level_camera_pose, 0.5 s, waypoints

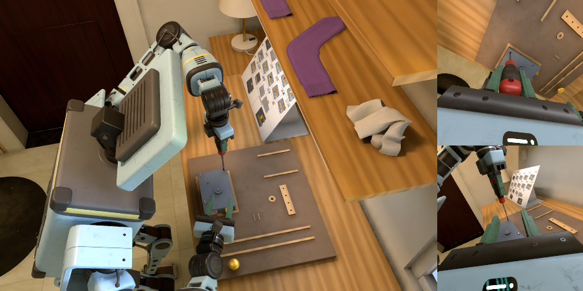R -60 947 550, 20 6 98, 98 0 -20, 46. L -60 934 757, 0 100 1, 48 1 -88, 33. Base. Camera 1152, -6 78 63, 100 7 0
R485737388520506598598500480046 L485733439500600501548501412033 B500500500

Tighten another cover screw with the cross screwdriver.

R485737388520506598598499480046 L485735439500600500574500433020
